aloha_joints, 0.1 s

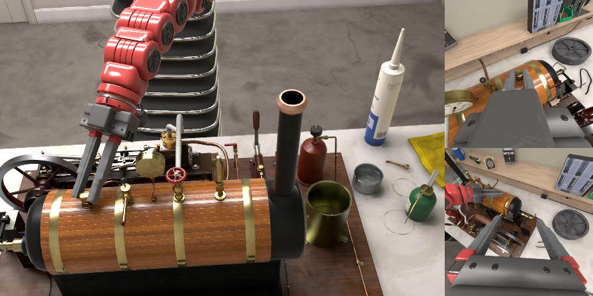R joints 64 25 -32 14 21 -33 156, 751 -206 1314, 59 51 -63, 54 -83 -16, 80. L joints 39 24 -31 4 -19 -13 2, 879 34 1168, 82 -25 -52, -30 -95 -1, 16. Torso joints 842. Camera 1370 288 1782, -69 -5 -72, -5 100 -3
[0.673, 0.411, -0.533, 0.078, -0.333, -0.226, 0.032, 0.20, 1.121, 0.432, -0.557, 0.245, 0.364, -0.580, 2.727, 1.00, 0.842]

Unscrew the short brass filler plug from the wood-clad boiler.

[0.346, 0.348, -0.438, 0.176, -0.744, -0.296, 0.361, 0.00, 1.124, 0.429, -0.561, 0.249, 0.355, -0.583, 2.725, 1.00, 0.842]
